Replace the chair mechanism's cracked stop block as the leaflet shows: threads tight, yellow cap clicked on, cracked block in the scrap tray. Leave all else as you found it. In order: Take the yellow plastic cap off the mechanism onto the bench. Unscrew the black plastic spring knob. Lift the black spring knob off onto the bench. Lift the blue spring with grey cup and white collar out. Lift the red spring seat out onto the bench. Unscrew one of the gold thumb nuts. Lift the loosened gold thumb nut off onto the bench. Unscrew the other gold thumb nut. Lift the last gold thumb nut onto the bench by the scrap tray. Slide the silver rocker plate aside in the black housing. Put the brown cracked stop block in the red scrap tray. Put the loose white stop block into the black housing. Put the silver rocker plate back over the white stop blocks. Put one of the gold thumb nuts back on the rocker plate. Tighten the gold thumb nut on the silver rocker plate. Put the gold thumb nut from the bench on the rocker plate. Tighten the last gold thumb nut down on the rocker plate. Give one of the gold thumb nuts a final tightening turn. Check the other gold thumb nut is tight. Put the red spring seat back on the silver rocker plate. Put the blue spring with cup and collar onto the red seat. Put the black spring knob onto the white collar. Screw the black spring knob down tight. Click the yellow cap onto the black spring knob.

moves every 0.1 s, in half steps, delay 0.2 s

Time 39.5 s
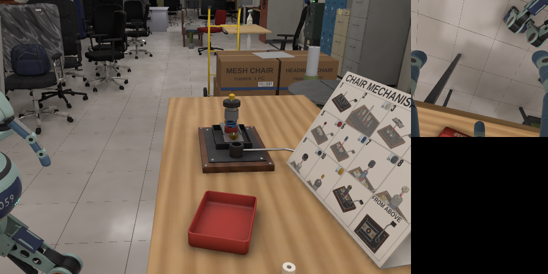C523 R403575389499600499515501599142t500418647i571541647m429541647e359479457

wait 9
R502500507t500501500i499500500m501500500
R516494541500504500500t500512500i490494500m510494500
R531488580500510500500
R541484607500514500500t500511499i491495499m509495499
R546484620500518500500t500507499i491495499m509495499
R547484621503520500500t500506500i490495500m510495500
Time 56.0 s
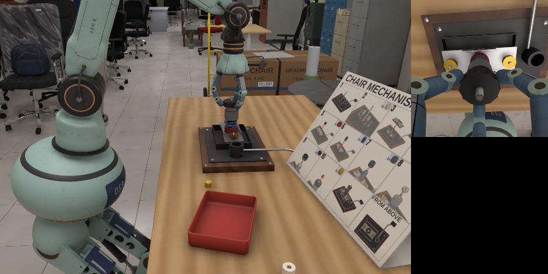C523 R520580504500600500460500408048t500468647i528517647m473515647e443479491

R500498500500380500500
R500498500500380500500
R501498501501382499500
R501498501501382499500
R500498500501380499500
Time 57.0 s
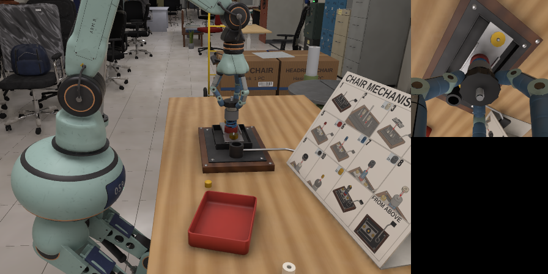C523 R520580504500600500597500523045t500470646i526516646m474515646e443479491

R499498501500384500500
R499498501500382500500
R499498501501382499500
R499498501501382499500
R499498501500382500500
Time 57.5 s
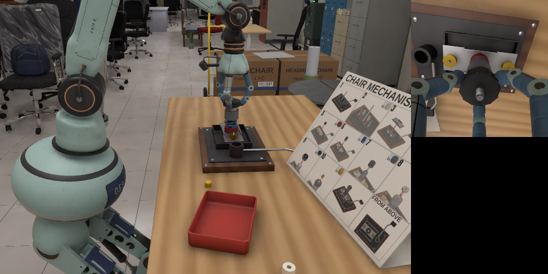C523 R520580504500600500523500597045t500469646i526516646m474515646e443479491

R499498501500380500500
R497498500501382499500
R497498500501384499500
R497498500500382500500
R500498500500390500500
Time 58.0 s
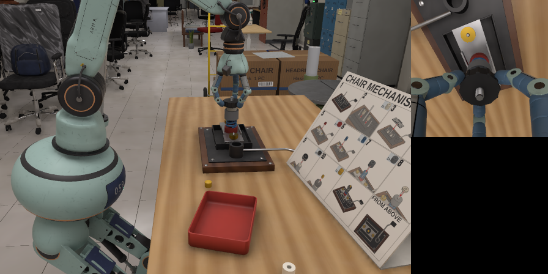C523 R520580505500600500423500564045t500469646i527516646m474515646e443479491

R500498500500432500500m521489491
R499498499500476500500
hold
hold
R500498500501502501500t500513496i485490494m516491494
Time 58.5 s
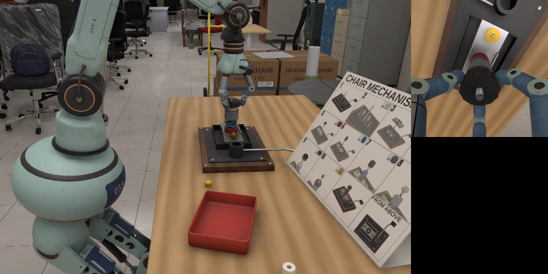C523 R520580505500600500400500506045t500469646i527516646m474515646e443479491

R500498500500512500500t500504499i495496498m506497498
R499498499500550500500t500499500i501501500m499500500
R499500499500588500500t500497500i502502500m497501500
R500500500501606501500t500496500i503503500m496502500
R500500500500610503500
R500500500499612501500
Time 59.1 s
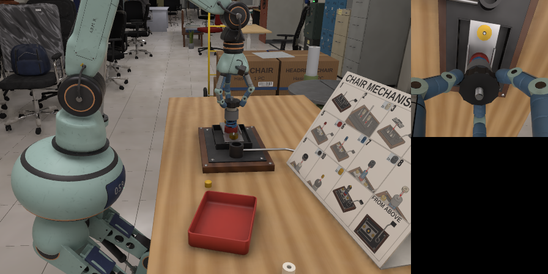C523 R520580505500600500408500540049t500467646i528516646m472516646e443479491

R500500500499610501500t500499500i502500500m498501500
R500500500500610500500t500499500m498501500
R500500500500610500500t500499500i501500500
R500500500499610501500t500499500
R500500500500612503500
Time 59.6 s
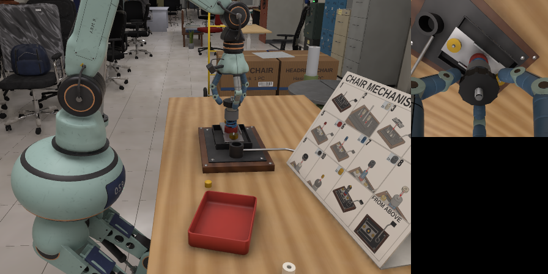C523 R520580505500600500478500598056t500464646i531518646m469518646e443479491

R500500500501610501500
R500500500500610500500
R500500500499612501500
R500500500499612501500
R500500500500612500500
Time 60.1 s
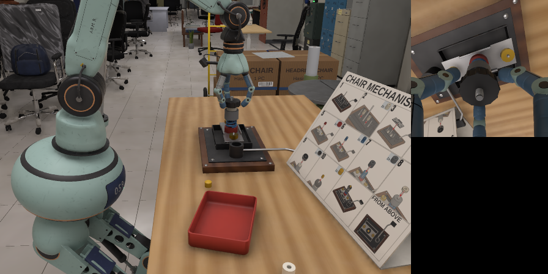C523 R520580504500600500579500562058t500463646i532518646m468518647e443479491

R500500500500610500500
R500500500500608500500
R500500500500612500500
R500500500501612501500
R500500500501610501500
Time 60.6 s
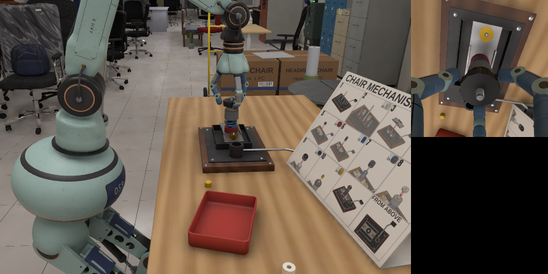C523 R520580504500600500593500464058t500463646i532518646m468518647e443479491

R500500500499610501500
R500500500499610501500
R500500500499612501500
R500500500500612500500
R500500500500610500500
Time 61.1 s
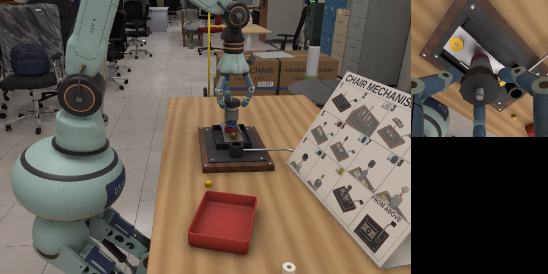C523 R520580505500600500516500401058t500463646i532518646m468518647e443479491

R500500500499610501500
R500500500499612501500
R500500500500604500500
R500500500500564500500
R500500500500524500500
